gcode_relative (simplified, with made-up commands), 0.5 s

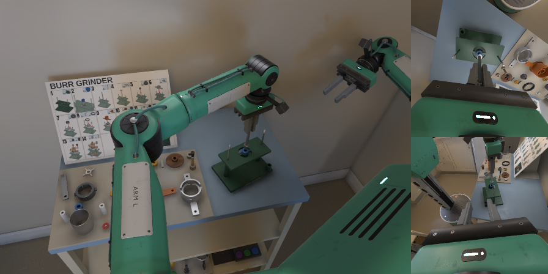R 665 -346 303, -31 82 -47, 93 36 1, 36. L 642 -79 218, 1 1 -100, -34 94 1, 9. Base. Camera 26 197 841, 69 -15 -71, -18 -98 3

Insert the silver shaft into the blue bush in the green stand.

T2 G91 G1 X0.3 Y-1.5 Z-6.0 A-0.3 B-0.3 C0.5 S0.5
